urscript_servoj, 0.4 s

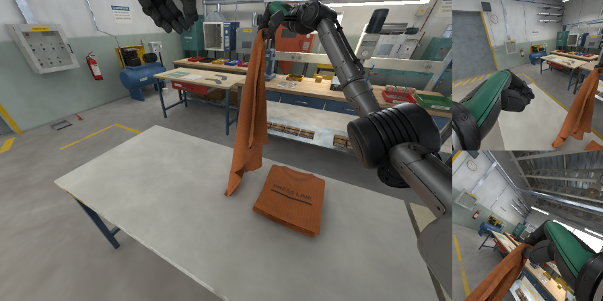R joints 83 26 -27 49 56 -37 -14, 773 -283 687, 77 18 -61, 60 12 79, 0, tips 16 39 124, 22 52 126, 3 48 125, -13 47 121, -27 49 109. L joints 119 19 -73 103 54 -104 115, 462 -32 722, 59 -32 -74, -74 -57 -35, 0, tips 11 -47 121, 22 -48 124, 3 -53 127, -13 -51 122, -28 -53 110. Torso joints 438. Base. Head -11 36. Camera 87 -18 714, 79 -16 -59, -20 -98 0
servoj([1.4425, 0.4520, -0.4772, 0.8615, 0.9716, -0.6452, -0.2408]) # right
rq_move(255) # right
set_thumb([0.016, 0.039, 0.124]) # right
set_index([0.022, 0.052, 0.126]) # right
set_middle([0.003, 0.048, 0.125]) # right
set_ring([-0.013, 0.047, 0.121]) # right
set_little([-0.027, 0.049, 0.109]) # right
servoj([2.0769, 0.3377, -1.2775, 1.7967, 0.9338, -1.8160, 2.0125]) # left
rq_move(255) # left
set_thumb([0.011, -0.047, 0.121]) # left
set_index([0.022, -0.048, 0.124]) # left
set_middle([0.003, -0.053, 0.127]) # left
set_ring([-0.013, -0.051, 0.122]) # left
set_little([-0.028, -0.053, 0.110]) # left
set_torso([0.438])
set_base([0.000, 0.000, 0.0000])
set_head([-0.1994, 0.6302])

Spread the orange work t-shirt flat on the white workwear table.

servoj([1.4422, 0.4527, -0.4772, 0.8638, 0.9713, -0.6460, -0.2396]) # right
set_thumb([0.022, 0.082, 0.097]) # right
set_index([0.018, 0.024, 0.111]) # right
set_middle([0.006, 0.035, 0.118]) # right
set_ring([-0.013, 0.047, 0.122]) # right
set_little([-0.027, 0.050, 0.109]) # right
servoj([2.0770, 0.3384, -1.2771, 1.7978, 0.9341, -1.8164, 2.0128]) # left
rq_move(254) # left
set_thumb([0.012, -0.045, 0.122]) # left
set_index([0.023, -0.048, 0.124]) # left
set_middle([0.004, -0.050, 0.126]) # left
set_little([-0.027, -0.052, 0.110]) # left
set_base([0.000, 0.000, 0.0001])
